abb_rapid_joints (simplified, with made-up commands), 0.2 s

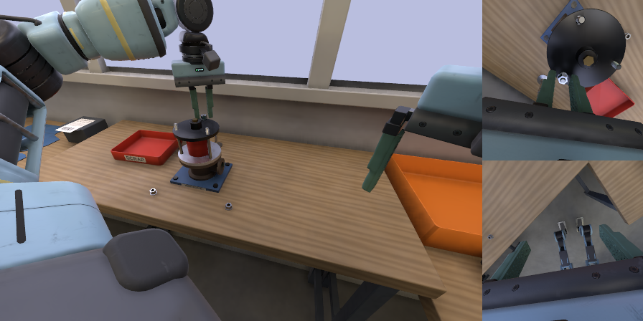R joints 153 9 -84 87 120 -101 82, 432 17 207, 0 0 -100, 0 -100 0, 110. L joints 4 115 45 92 112 -102 -98, 465 469 167, 0 1 -100, -88 47 0, 22. Torso joints 320. Camera 203 63 357, 57 58 -58, 71 -70 0
T_ROB_R: MoveAbsJ [152.8,9.1,-84.4,87.0,119.6,-101.0,82.2], v10, fine, tool0;
T_ROB_R: g_MoveTo 110.0;
T_ROB_L: MoveAbsJ [3.6,115.1,45.1,92.3,112.4,-101.6,-98.0], v10, fine, tool0;
T_ROB_L: g_MoveTo 22.4;
Set_torso [320.0];

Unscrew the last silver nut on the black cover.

T_ROB_L: MoveAbsJ [0.2,113.9,50.0,92.2,110.9,-103.4,-124.5], v100, fine, tool0;
